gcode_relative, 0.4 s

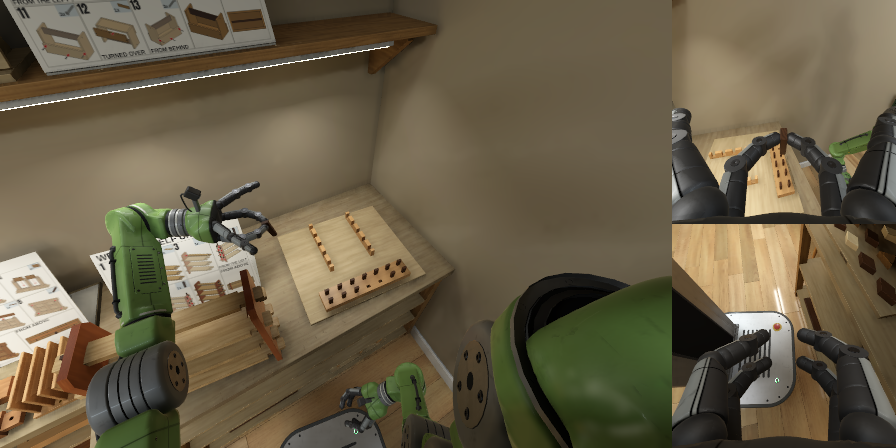R 183 -96 643, 0 71 -71, 100 0 0, 30, tips 18 -23 146, 18 23 146, -18 23 146, -18 -23 146. L 532 12 1239, -14 -98 -12, -99 14 0, 126, tips 18 102 130, 18 -101 130, -18 -10 146, -18 10 146. Base. Head -18 48. Camera 108 -28 1656, 64 -21 -74, -31 -95 0

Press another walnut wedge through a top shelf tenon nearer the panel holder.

T1 G91 G1 X0.1 Y0.5 Z0.1 A0.0 B0.0 C0.0 S29.6
T2 G91 G1 X0.1 Y1.0 Z0.2
M100 (base) -15.8 108.4 3.3
